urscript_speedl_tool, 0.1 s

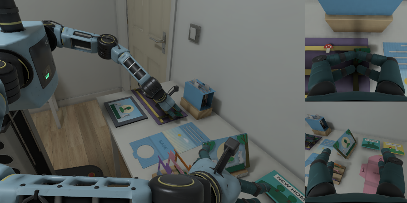R 171 342 241, 63 51 59, 68 0 -73, 112, tips 19 -66 131, 19 66 131, -19 66 131, -19 -66 131. L 127 555 740, 55 79 27, 45 -1 -89, 0, tips 19 6 108, 19 -8 109, -19 -9 109, -19 9 110. Base. Camera 565, 1 56 83, 100 -3 0

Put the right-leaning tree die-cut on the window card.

speedl(in_tool([0.000, 0.000, 0.000, 0.00, 0.00, 0.00]), a=5) # right
rq_move(0) # right
set_thumb([0.000, 0.000, 0.000]) # right
set_index([0.000, 0.000, 0.000]) # right
set_middle([0.000, 0.000, 0.000]) # right
set_ring([0.000, 0.000, 0.000]) # right
speedl(in_tool([0.022, 0.001, -0.026, 0.00, 0.00, 0.00]), a=5) # left
rq_move(255) # left
set_thumb([0.000, 0.000, 0.000]) # left
set_index([0.000, 0.000, 0.000]) # left
set_middle([0.000, 0.000, 0.000]) # left
set_ring([0.000, 0.000, 0.000]) # left
set_base([0.000, 0.000, 0.00])
